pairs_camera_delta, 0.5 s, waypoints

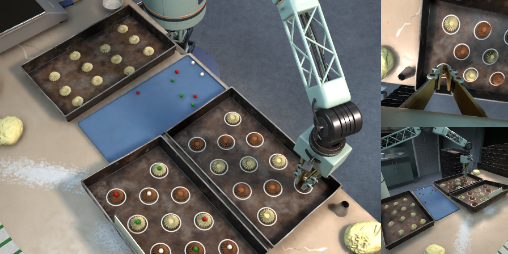R 350 165 1316, -1 53 85, -66 -64 39, 13. Base. Camera 2111, 1 -54 -84

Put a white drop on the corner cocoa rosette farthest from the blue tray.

position x=+0 y=+5 z=+6 rotation rx=-0.7 ry=+0.4 rz=-0.2 grip=-1 | base forward=+0 left=+0 turn_left=+0.0
